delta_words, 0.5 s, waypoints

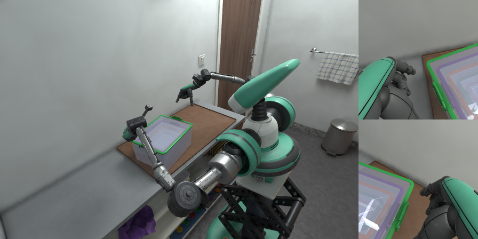R -3 585 1125, -23 91 -35, -84 -1 54, 70, tips 15 -13 123, 15 101 125, 6 44 75, -10 40 66, -21 39 59. L -230 584 773, 22 91 36, 85 0 -53, 71, tips 15 12 123, 15 -105 124, 6 -44 75, -10 -40 66, -21 -39 60. Base. Camera 866, -3 54 84, 100 6 0

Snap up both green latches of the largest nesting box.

R right 6 up 11 near 2 tipaway 0 close 1t500500500i500504498m500500500r500499500l501500500 L right 2 up 12 near 5 tipaway 0 open 1t500500500i500500500m500500500r500500501l500500500 B500500500
